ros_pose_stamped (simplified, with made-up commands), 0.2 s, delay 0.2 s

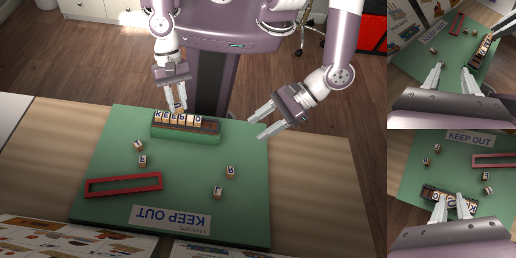R 391 -79 168, 39 25 -88, 45 -89 -5, 25. L 443 144 181, 31 -66 -69, -90 -43 1, 48. Base. Camera 899 -1 765, -59 -3 -81, -13 99 5
right_pose: {position: {x: 0.3906, y: -0.0791, z: 0.1676}, orientation: {x: -0.945, y: -0.221, z: -0.227, w: 0.080}}
right_gripper: {position: 0.0246}
left_pose: {position: {x: 0.4429, y: 0.1435, z: 0.1812}, orientation: {x: 0.776, y: -0.490, z: 0.333, w: 0.214}}
left_gripper: {position: 0.0475}
base: {forward: 0.0000, left: 0.0000, turn_left: 0.000}

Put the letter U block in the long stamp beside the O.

right_pose: {position: {x: 0.3882, y: -0.0526, z: 0.1669}, orientation: {x: -0.897, y: -0.364, z: -0.225, w: 0.112}}
right_gripper: {position: 0.0206}
left_pose: {position: {x: 0.4428, y: 0.1436, z: 0.1813}, orientation: {x: 0.776, y: -0.491, z: 0.333, w: 0.214}}
